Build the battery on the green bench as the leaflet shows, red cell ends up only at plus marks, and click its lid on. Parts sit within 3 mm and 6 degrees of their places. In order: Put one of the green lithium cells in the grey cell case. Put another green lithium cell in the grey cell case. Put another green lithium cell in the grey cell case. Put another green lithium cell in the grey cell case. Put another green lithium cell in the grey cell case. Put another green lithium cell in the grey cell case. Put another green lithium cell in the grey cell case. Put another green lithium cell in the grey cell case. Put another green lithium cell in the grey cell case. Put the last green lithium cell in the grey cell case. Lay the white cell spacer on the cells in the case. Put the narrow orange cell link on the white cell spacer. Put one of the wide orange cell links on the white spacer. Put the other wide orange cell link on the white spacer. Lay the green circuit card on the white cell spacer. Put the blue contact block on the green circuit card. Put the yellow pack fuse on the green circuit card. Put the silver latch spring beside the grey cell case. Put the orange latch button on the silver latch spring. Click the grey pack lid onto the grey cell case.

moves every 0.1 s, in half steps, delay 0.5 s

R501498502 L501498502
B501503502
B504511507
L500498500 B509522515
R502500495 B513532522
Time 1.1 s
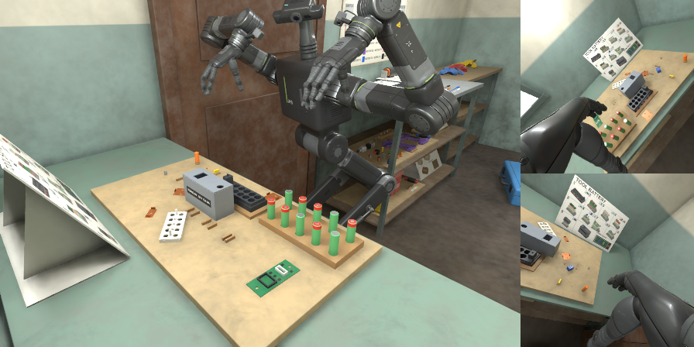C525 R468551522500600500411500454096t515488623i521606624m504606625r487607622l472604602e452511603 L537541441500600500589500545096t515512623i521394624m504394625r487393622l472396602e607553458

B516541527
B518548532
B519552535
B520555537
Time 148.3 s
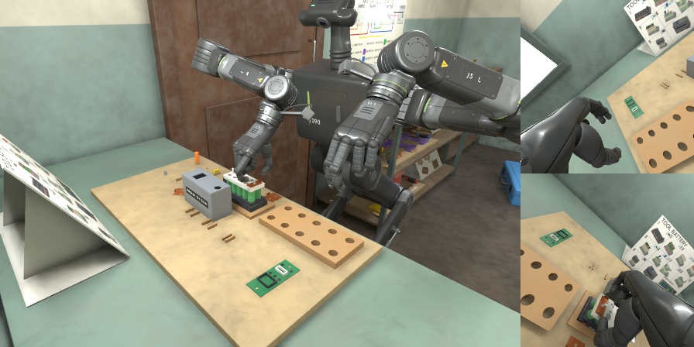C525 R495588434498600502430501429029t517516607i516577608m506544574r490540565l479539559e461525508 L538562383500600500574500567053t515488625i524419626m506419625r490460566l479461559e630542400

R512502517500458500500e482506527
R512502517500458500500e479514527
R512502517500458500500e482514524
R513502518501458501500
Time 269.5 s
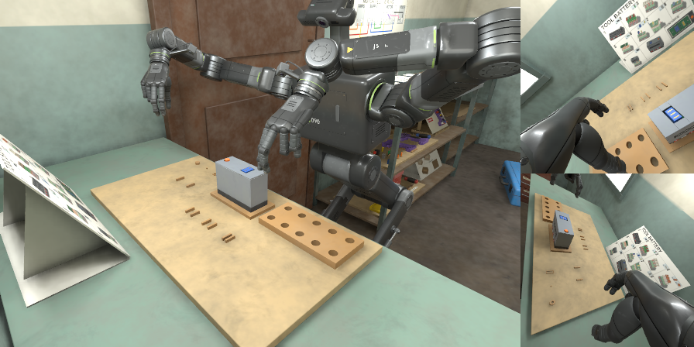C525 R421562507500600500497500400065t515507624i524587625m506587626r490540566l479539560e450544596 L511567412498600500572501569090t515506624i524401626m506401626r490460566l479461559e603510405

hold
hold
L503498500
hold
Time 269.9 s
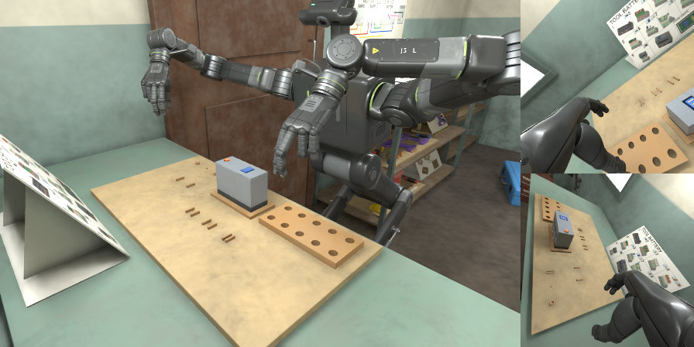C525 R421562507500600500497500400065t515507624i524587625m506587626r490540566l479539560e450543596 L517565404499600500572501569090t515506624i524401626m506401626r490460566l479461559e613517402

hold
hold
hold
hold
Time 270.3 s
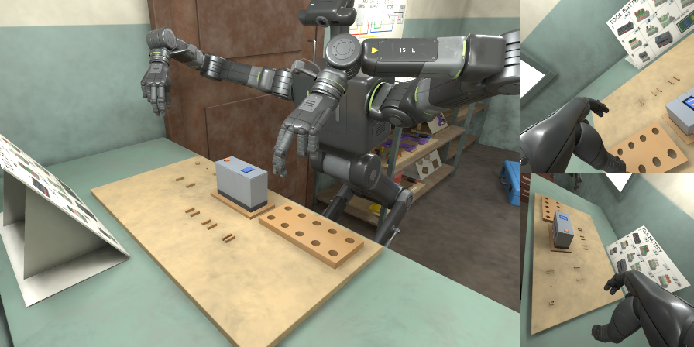C525 R421562507500600500497500400065t515507624i524587625m506587626r490540566l479539560e450543596 L517565405499600500572501569090t515506624i524401626m506401626r490460566l479461559e613517402

hold
hold
hold
hold
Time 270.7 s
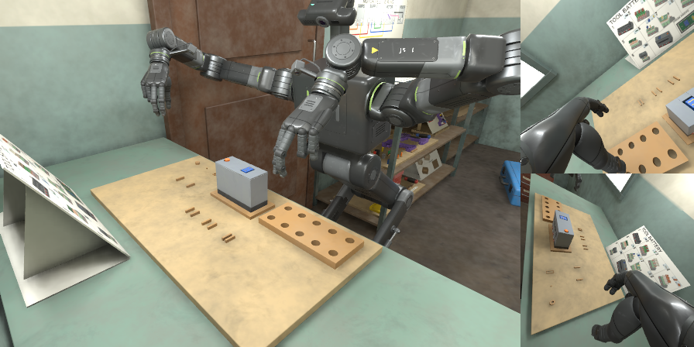C525 R421562507500600500497500400065t515507624i524587625m506587626r490540566l479539560e450543596 L517565404499600500572501569090t515506624i524401626m506401626r490460566l479461559e613517402

hold
hold
hold
hold
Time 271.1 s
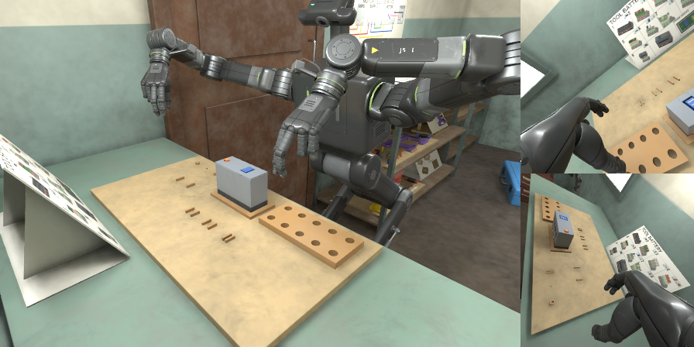C525 R421562507500600500497500400065t515507624i524587625m506587626r490540566l479539560e450543596 L517565404499600500572501569090t515506624i524401626m506401626r490460566l479461559e613517402

done
